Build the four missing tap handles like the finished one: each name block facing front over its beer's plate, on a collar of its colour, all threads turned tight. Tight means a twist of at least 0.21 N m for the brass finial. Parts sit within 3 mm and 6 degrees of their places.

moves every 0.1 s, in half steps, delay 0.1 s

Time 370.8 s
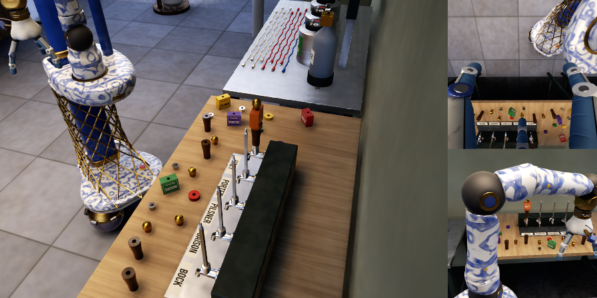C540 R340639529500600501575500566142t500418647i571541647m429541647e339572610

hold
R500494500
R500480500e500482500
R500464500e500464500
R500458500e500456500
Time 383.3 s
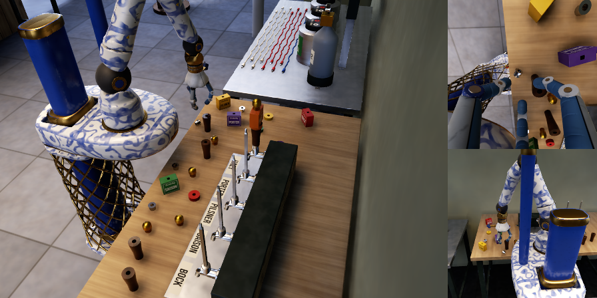C540 R468705561500600500562500422045t500470647i526515647m473515647e438571535

R562510533500536500500
R562512533500536500500
R560512533500534500500
R560514533501534498500
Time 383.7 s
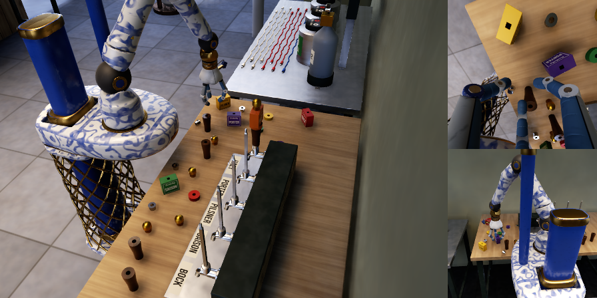C540 R482707569499600500539500408045t500470647i526515647m473515647e444576540

R560514533501534498500
R560514533501534498500
R558516532501534498500
R558518532502534501500
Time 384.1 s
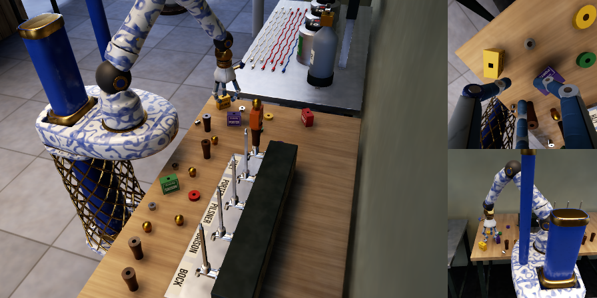C540 R495710576500600500513500401045t500470647i526515647m473515647e451584547

R559518530502534501500
R553516527501532498500
R540514523501526498500
R527510517501516498500
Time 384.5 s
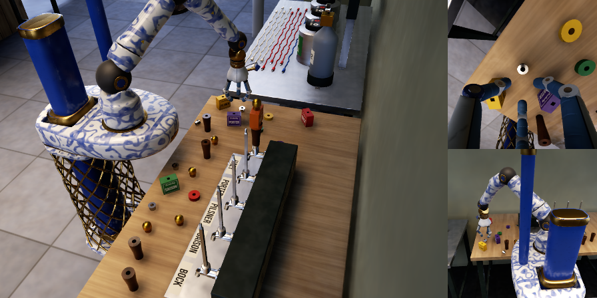C540 R507714582499600500488500401045t500470647i526515647m473515647e457593553

R514504507501508498500
R504500500
hold
R500500500
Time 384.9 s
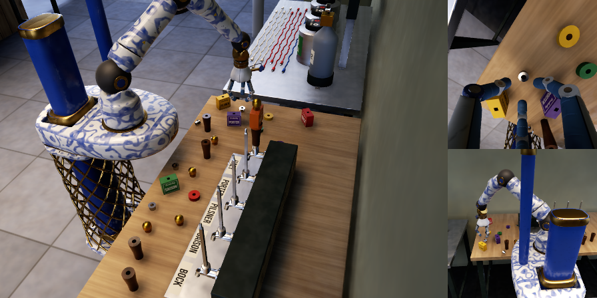C540 R510715584500600500482500402045t500470647i526515647m473515647e459596555

hold
hold
R501520498t500503500i498499500m503499500
R502542496t500505499i495497499m507496498
R504554497t500502500i498499500m503499500
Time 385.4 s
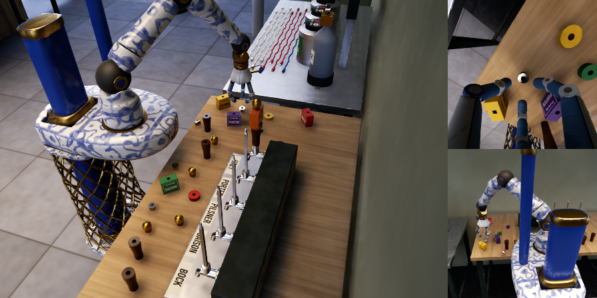C540 R510719584500600500483500402042t500471647i525515647m474515647e460597556

R501556498
R500544500
R499528502
R500514500m499500500
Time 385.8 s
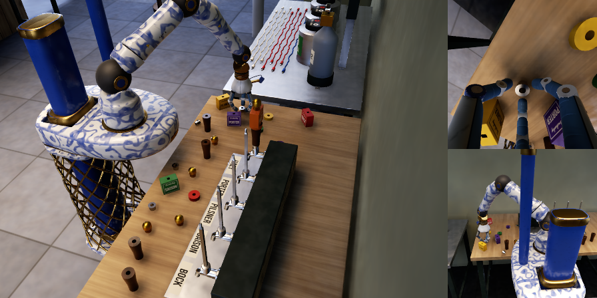C540 R511729584500600500483500402038t500473647i523514646m477514647e464604558

hold
hold
hold
Rt500506500i496498500m505497500
hold
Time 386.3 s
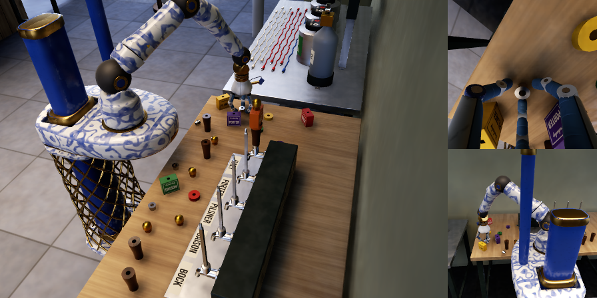C540 R511730584500600500483500402039t500472647i523514647m476514647e464605558

Rt500506500i496498500m505497500
Rt500506500i496497500m505497500
Rt500506500i496497500m505497500
Rt500506500i496497500m505497500
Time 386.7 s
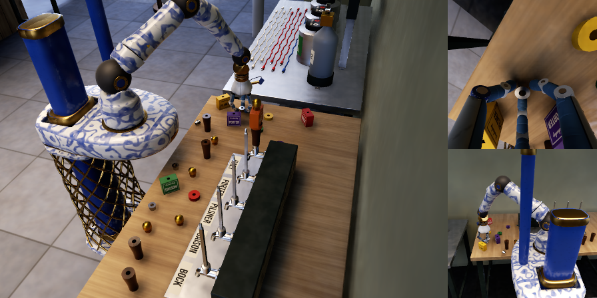C540 R511730584500600500483500402023t500482647i518510647m483510647e464605558

Rt500506500i496498500m505497500
Rt500501499i499500500m502499499
Rt500504498i495497498m506496497
Rt500507496i491495495m510494494
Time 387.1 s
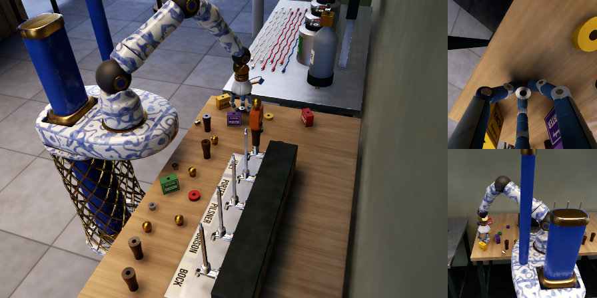C540 R511730584500600500483500402020t500484647i517510647m484509648e464605558

Rt500510496i488493494m512492493
Ri489494494
R500488500
R498468499t500508496m512493494
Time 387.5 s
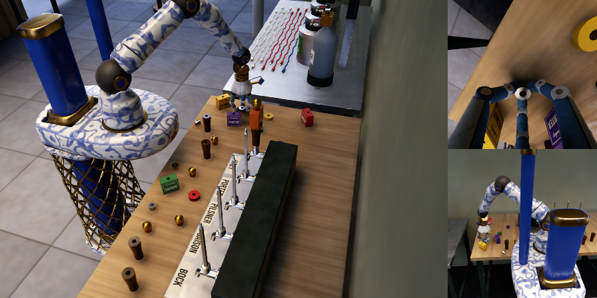C540 R511730584500600500483500402017t500485647i515508646m485508647e464605558

R499446484500494500500
R502430459500486500500
R502426439500480500500
R501428428497474501500
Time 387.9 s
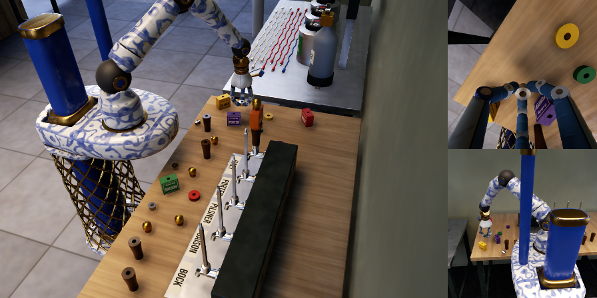C540 R511718578500600501490501401017t500485646i515508646m485508647e461597554

R500430425497472501500
R502432421500472500500
R503432419500472500500
R500432420497472501500
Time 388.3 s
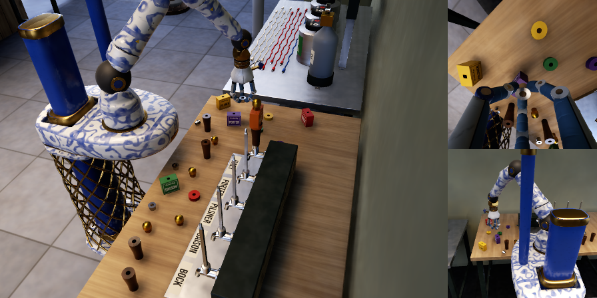C540 R511702561501600501511501401017t500485646i515508646m485508647e457584540

R499434422497472501500
R503434419499472502500
R503434419499472502500
R500434420497472501500
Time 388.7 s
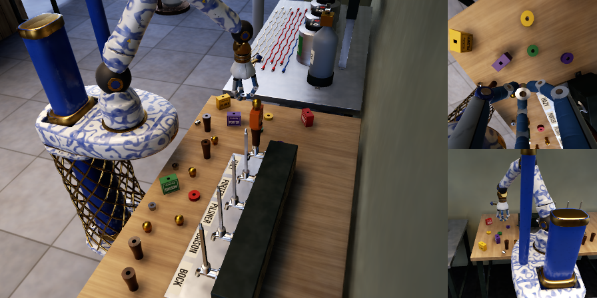C540 R511687543500600501532501405017t500485646i515508646m485508647e450575528

R500434420498474499500
R502434421500474500500
R502434421499472502500i491496496
R500434420497472501500
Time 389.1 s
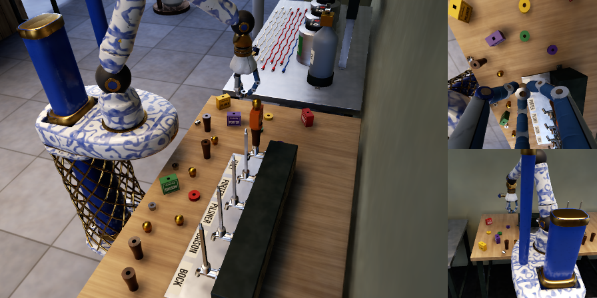C540 R511673526500600501551501414017t500485646i515508646m485508647e442569518

R502434421498472499500
R502434421500472500500
R503436419499472502500
R501440419497472501500
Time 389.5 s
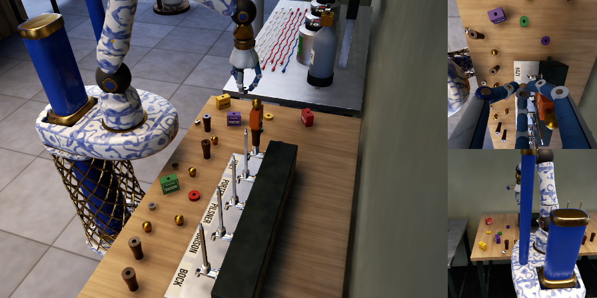C540 R511658508500600501569501427017t500485646i515509646m485508647e435567513

R501450414497472501500
R500462407498472499500
R502480402498472499500
R501496399499472502500
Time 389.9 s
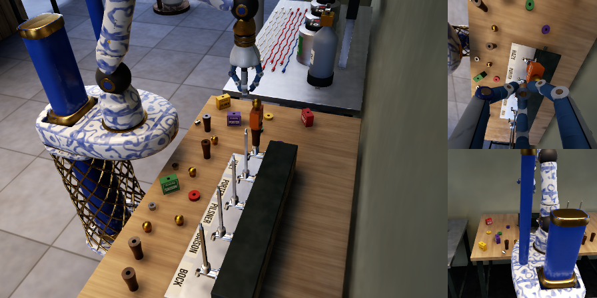C540 R511648488501600500583500444017t500485646i515509646m485508647e434566508

R501512399499472502500
R501524403498474499500
R501524419498478499500
R500518438498482499500
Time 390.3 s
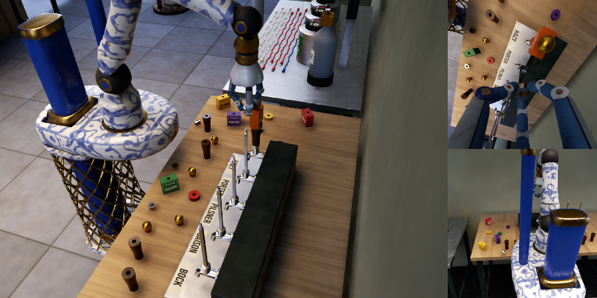C540 R511652465500600501593501464017t500485646i515509646m485508647e441570499

R500510462498488499500
hold
R500500500
hold
